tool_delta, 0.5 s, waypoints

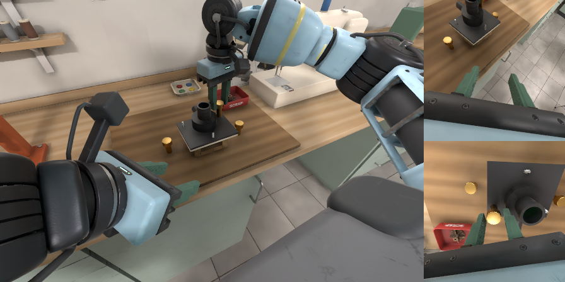R 19 283 440, -1 100 0, -75 -1 -67, 33. L -58 246 165, 39 68 62, 84 1 -54, 56. Base. Head -29 45. Camera 1307, 0 70 71, 100 0 0

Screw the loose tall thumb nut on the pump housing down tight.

R500500500500501555467 L500500500
